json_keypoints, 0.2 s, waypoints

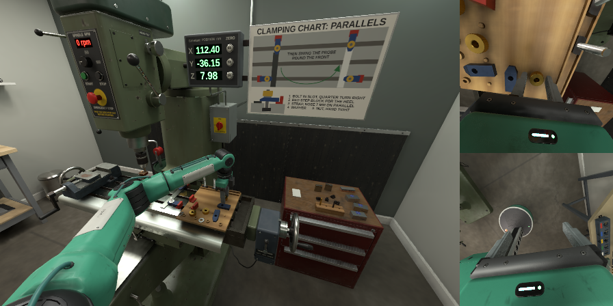R 393 -423 380, 0 0 -100, 0 -100 0, 110. L 674 418 26, 1 0 -100, 97 25 1, 39. Base. Head 32 24. Camera 133 49 551, 77 48 -41, 53 -85 0
{"right": {"points": [393.3, -423.3, 500.0, 392.9, -358.3, 380.1, 393.0, -488.3, 380.0]}, "left": {"points": [673.7, 417.3, 145.9, 703.2, 424.9, 26.1, 645.7, 410.2, 25.7]}, "base": [0.0, 0.0, 0.000], "head": [0.559, 0.417]}

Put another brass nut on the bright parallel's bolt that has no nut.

{"right": {"points": [393.0, -423.6, 500.0, 392.8, -358.5, 380.0, 392.9, -488.5, 379.9]}, "left": {"points": [673.2, 417.3, 145.0, 702.8, 425.1, 25.2, 645.4, 410.3, 24.8]}, "base": [0.1, -0.1, 0.000]}
